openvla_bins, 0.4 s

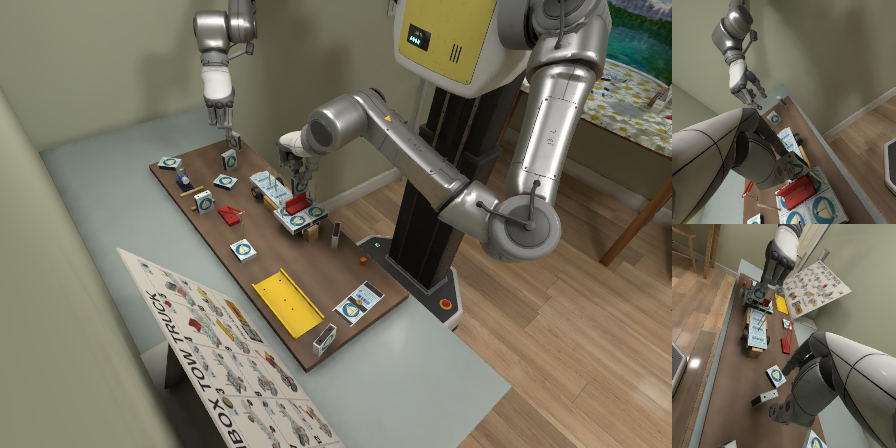R -275 -244 998, -7 71 70, 17 70 -69, 29, tips 13 20 134, 16 83 135, 7 47 80, -11 43 71. L -80 -104 866, -11 67 73, 64 61 -46, 0, tips 17 -40 134, 18 -64 135, 7 -49 68, -11 -47 60. Base. Camera 1535, 7 -71 -70

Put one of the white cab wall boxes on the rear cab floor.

128 128 128 128 128 128 71 128 128 128 128 128 128 128 128 128 128 128 128 129 132 128 132 122 129 0 128 128 128 128 128 128 128 128 128 128 128 128 128 128 128
